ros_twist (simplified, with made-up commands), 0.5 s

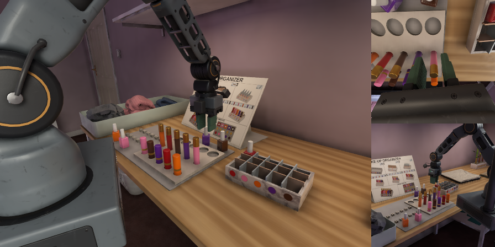R 478 185 136, 0 0 -100, 48 -88 0, 30. Base. Camera 196 -352 358, 34 88 -33, 93 -38 -5

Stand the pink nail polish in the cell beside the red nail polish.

twist: {linear: {x: -0.171, y: 0.165, z: 0.009}, angular: {x: 0.00, y: 0.00, z: 0.60}}
gripper: {position: 0.030}
cmd_vel: {linear: {x: 0.000, y: 0.000}, angular: {z: 0.000}}
